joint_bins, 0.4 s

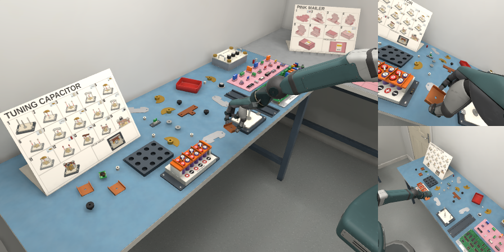R joints -20 18 107 16 23, 597 224 127, -1 25 -97, 100 3 0, 26, tips 15 18 125, 15 73 126, 6 44 67. Torso joints 564. Base. Camera -45 873 797, 65 -46 -60, -56 -83 3

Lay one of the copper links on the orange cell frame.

102 160 79 146 121 28 128 128 128 128 128 128 128 128 128 128 128 128 128
